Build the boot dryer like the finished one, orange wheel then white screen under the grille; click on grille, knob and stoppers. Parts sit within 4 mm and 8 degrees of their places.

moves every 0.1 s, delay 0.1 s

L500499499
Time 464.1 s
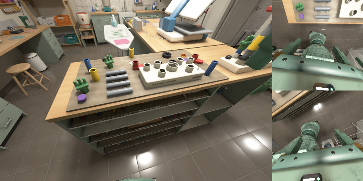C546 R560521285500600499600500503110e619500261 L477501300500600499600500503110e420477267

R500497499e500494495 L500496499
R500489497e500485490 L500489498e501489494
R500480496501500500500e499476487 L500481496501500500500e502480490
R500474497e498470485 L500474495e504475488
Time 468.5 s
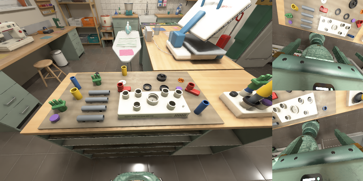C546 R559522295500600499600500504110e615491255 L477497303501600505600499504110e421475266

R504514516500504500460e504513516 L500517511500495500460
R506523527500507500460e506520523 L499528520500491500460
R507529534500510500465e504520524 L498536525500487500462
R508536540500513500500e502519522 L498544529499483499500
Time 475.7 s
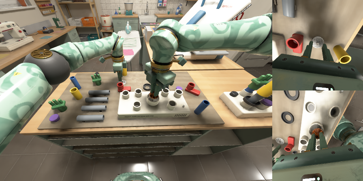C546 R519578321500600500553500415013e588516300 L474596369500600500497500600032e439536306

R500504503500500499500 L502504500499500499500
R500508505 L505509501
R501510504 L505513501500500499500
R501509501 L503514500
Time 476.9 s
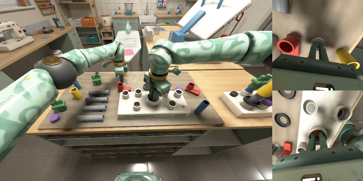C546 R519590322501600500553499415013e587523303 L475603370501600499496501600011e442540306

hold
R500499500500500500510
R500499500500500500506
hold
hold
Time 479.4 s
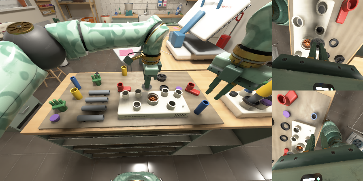C546 R568563305501600500553500415019e626518265 L513576329500600500497500600011e444522304

L516509481
R500500500 L508505491
hold
L500500499
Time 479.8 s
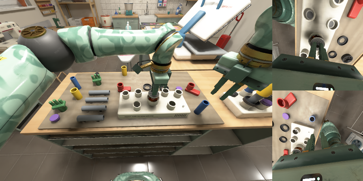C546 R570562304501600500553499415019e628519263 L520579322500600500497500600011e450523303

hold
hold
hold
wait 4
L500503497
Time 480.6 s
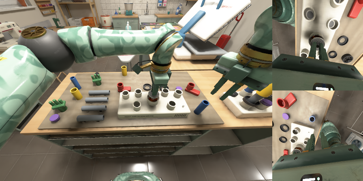C546 R570562304501600500553499415019e628519263 L519579322500600500497500600011e449523303

L499507495
L499508496
L499507498
L500506499
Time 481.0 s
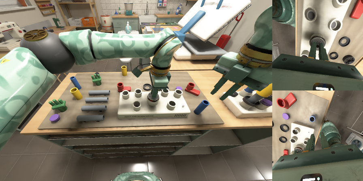C546 R570562304501600500553499415019e628519263 L519582321500600500497500600011e449525304

L500506500
L500506500
L500506500
L500504499
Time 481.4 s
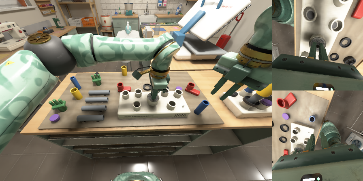C546 R570562304501600500553499415019e628519263 L519585321500600500497500600011e449527304

hold
hold
L500500499500500500509
hold
hold
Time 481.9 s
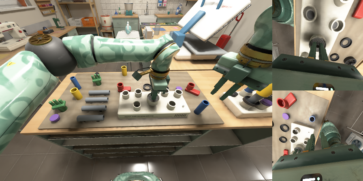C546 R570562304501600500553499415019e628519263 L519585321500600500497500600020e449527304

hold
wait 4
L499495500
L499486501
L499481511500497499540
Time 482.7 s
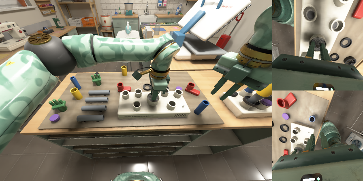C546 R570562304501600500553499415019e628519263 L519583321500600500497500600020e449526304

L498483527501492497540
L497489542501487496538
L496495553502483495500
L496505556503480494500
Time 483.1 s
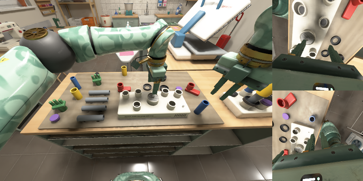C546 R570562304501600500553499415019e628519263 L518578337505600501480500598075e451525303

L496516555503479493500
L496527545503481493500
L498535531503484495500
L500536517503488496500
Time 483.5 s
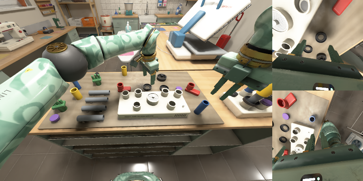C546 R570562304501600500553499415019e628518262 L517588355513599506454501589075e455534304

L501529507502492497500
L500519502501495498500
L500508500
hold
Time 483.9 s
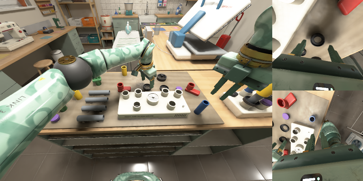C546 R570562304501600500553499415019e628519263 L517597358515598509447501585075e455540304

hold
hold
L500505499501500501500
L501510499
L501514499501501500500
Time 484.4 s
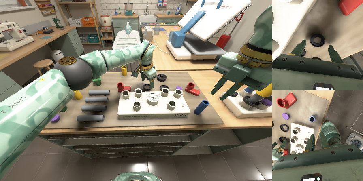C546 R570562304501600500553499415019e628519263 L517599357514598510447499585075e455541304

L501514500
L500512500
L500508499
L500504499
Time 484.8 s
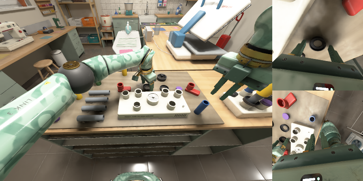C546 R570562304501600500553499415019e628519263 L517604357515598510448499585075e455544304

hold
hold
L500499500500500500476
hold
hold
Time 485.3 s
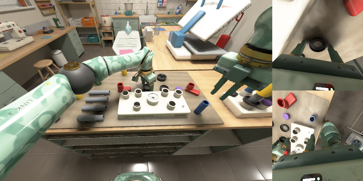C546 R570562304501600500553499415019e628519263 L517604358515598510448499585055e455544304

hold
hold
L499500499500500500495
hold
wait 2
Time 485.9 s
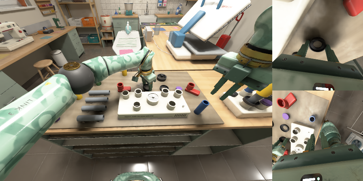C546 R570562304501600500553499415019e628519263 L517604358515598510448499585055e455544304

R497495507500501501521 L500490500
R494492517500503501500 L500479499
R490491529500505501500 L499466498
R487493538500507502500e481486524 L496458496e491479501
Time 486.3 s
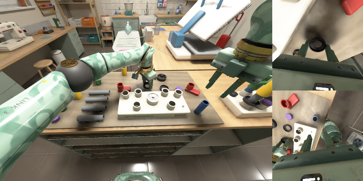C546 R568560311500600499550499413040e624516267 L517597357515598510448499585055e454539304

R484494547500510503500 L489452490
R482496554500512503500 L481451482
R480497557501514503500 L472459473
R480498557501515503500 L464471465499499500500
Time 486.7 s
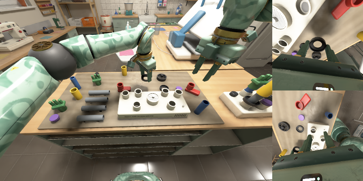C546 R561558332496600499535500406040e613511281 L510577350515598511448498585055e441528305

R480499557501515504500 L459486460
R480502558501515504500 L457495458
R480506558501516504500 L460503461
R481512557501516504500 L466506466
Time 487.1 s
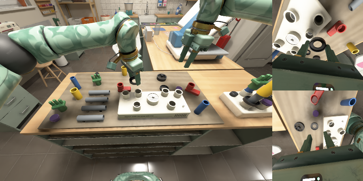C546 R553560356491600500513501401040e596513295 L493574335515598511447498585055e418526302

R482520553501515504500 L475509475498500500500
R484529549501515504500 L484510484
R487538543501514504500 L492507492
R490545534501513503500
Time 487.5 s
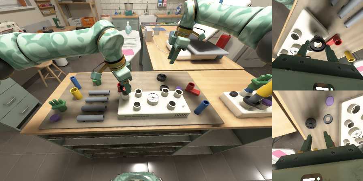C546 R546571375486599502492500400040e577522306 L486577327515598510447500585055e409528299

R493546523501511502500
R495543514501509502500
R498534507501507502500
R500525503
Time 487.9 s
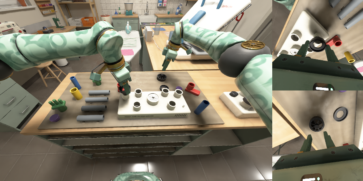C546 R544589382483598504479500402040e569534309 L486577327515598510447500585055e409528299

R500512501500502500500
R500504500500501500500 L500500499
hold
hold
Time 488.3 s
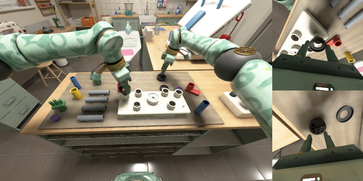C546 R544592382483598504477500403040e569536309 L486577327515598510447500585055e409528299

hold
hold
R501504497 L500504499
R503510495499500499500 L499509500
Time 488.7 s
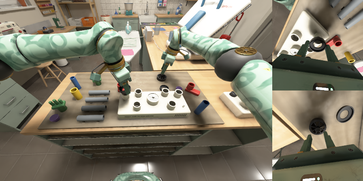C546 R544593382483598504477500403040e570536309 L486578327515598510447500585055e409528299

R503515496 L499511500499500500500
R501516498 L499510500
R500514499 L500508499
R501510499 L500506499
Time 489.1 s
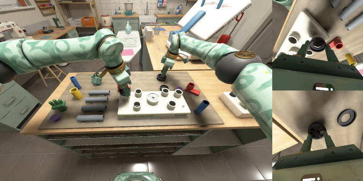C546 R545599381484599503478499403040e571539309 L486582327515599509447501585055e409531299

L500503499
R500501499 L500501500
hold
R500500499500500500469
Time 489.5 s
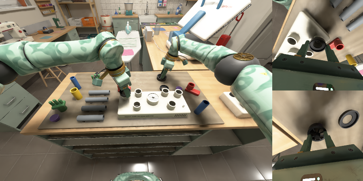C546 R545600381484599503478499403040e571540309 L486583328515598509447500585055e409531299

hold
R500499500
hold
hold
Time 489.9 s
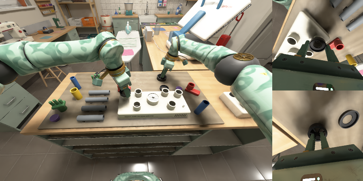C546 R545600381484599503477499403018e571540309 L486583328515598509447500585055e409531299

hold
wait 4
R500489499 L500500499500500500513
R500478498500499500500
R499464495500495500500
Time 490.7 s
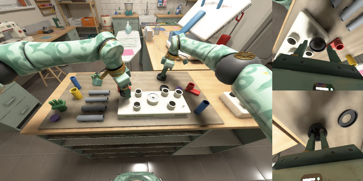C546 R545596381484599503478499402018e572537309 L486583327515599509447500585068e409531299

R496455490500490500500
R491450478500486500500
R486453465500483500500 L500497499
R482463453500481500500 L500490499
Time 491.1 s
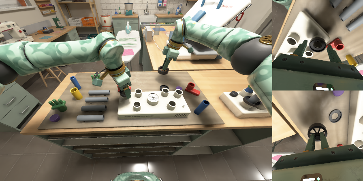C546 R541577373484599501496500400018e579525306 L486583327515599509447501585068e409531299

R478474446499479500500 L498483502500501500500
R475485441499479500500 L488483512501506502500
R474493440499479501500 L476486523501512504482
R474499439499479501500 L466491533501518507500
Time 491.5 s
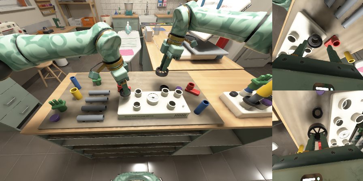C546 R532570351484599497525501403018e591519300 L481577332513599508454498589059e407527298

R474502440499480500500 L461494539502523509500
R477504445499484500500 L458497542503527510500
R480505452499487500500 L457498542503529511500
R485508463499491501500 L457498543503530512500
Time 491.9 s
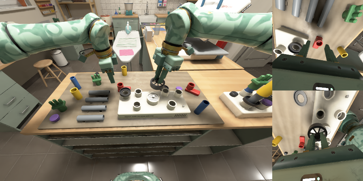C546 R522571329485599493548501412018e594518298 L464576349503600508490492599050e407522297

R489509475499494501500 L457498543503531513500
R494506487 L457500543503532513500
R497502495499499500500 L457502544503533513500
L458506544503532512500
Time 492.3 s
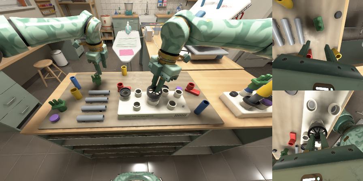C546 R519574322485599491552500415018e594520299 L446576367491599514536490593050e412520298

L459510543503531512500
L461517541504530512500
L464523538504527511500
L472529530503522509500
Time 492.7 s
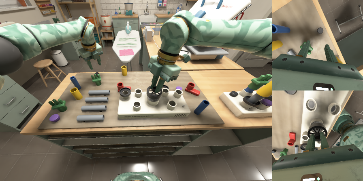C546 R519574322485599491553500415018e594520299 L432581382485596522569494572050e417524301

L482532521502518507500
L490529512502513505500
L496523505501508504500
L499513501501504502500
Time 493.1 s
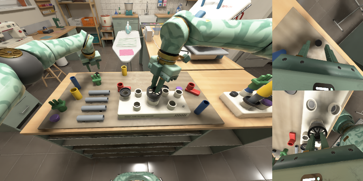C546 R519574322485598491553500415018e594520299 L425594390482594528584500554050e421535304

hold
hold
hold
hold
R501505500 L502505502
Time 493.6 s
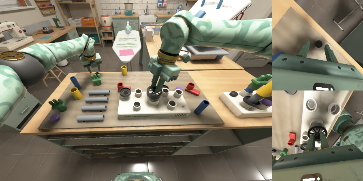C546 R519574322485598491552500415018e594520299 L425595390482594529585500553050e420536304

R501510500 L503510503500500499500
R501512500 L503515503
R501510500 L502515502
R500508500 L501513500
